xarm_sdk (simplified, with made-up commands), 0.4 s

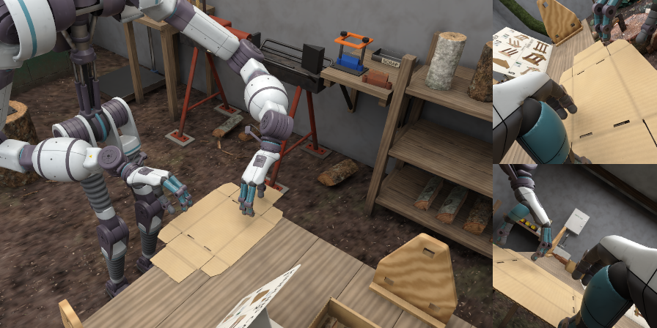R 448 -66 857, 67 8 -74, 73 9 68, 70, tips 21 13 153, 30 103 155, 6 103 155. L 603 114 843, 9 -8 -99, -23 97 -10, 80, tips 21 -8 153, 30 -108 154, 6 -109 154. Base. Camera 1210 -672 1772, -50 61 -62, 77 64 1
right.set_servo_cartesian([448.3, -66.3, 856.7, 137.4, 0.2, 96.9])
right.set_gripper_position(498)
right.move_thumb(21.2, 12.7, 153.3)
right.move_index(29.9, 102.8, 154.6)
right.move_middle(5.7, 103.0, 154.6)
left.set_servo_cartesian([603.5, 113.8, 843.1, -174.1, 4.2, -166.2])
left.set_gripper_position(573)
left.move_thumb(21.3, -7.7, 152.8)
left.move_index(29.8, -107.9, 154.3)
left.move_middle(5.6, -108.6, 154.4)
base.move(0.0, 0.0, 0.0)

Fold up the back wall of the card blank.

right.set_servo_cartesian([445.4, -46.3, 824.6, 135.4, 0.0, 96.4])
right.set_gripper_position(502)
right.move_thumb(21.2, 12.5, 153.3)
right.move_index(29.9, 102.6, 154.6)
right.move_middle(5.7, 103.7, 154.7)
left.set_servo_cartesian([592.1, 96.8, 841.7, -178.7, 3.2, -176.0])
left.set_gripper_position(601)
left.move_thumb(21.3, -4.2, 152.8)
left.move_index(29.8, -111.7, 154.3)
left.move_middle(5.6, -112.0, 154.4)
